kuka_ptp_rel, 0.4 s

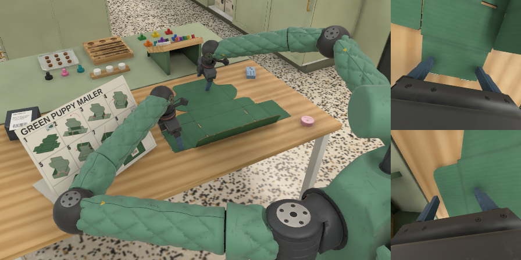R joints 111 11 -126 65 -73 58 -41, 1040 -15 31, 35 0 -94, -94 0 -35, 83. L joints 84 59 -80 112 96 -86 -36, 721 272 16, 0 -21 -98, -100 -2 0, 100. Torso joints 450. Base. Camera -271 667 910, 70 -34 -62, -44 -90 0

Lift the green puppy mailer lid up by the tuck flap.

R: PTP_REL {A1 0.01, A2 0.18, A3 0.04, A4 0.31, A5 -0.32, A6 -0.62, A7 0.43}
R: GRIP(74.7)
L: GRIP(100.1)
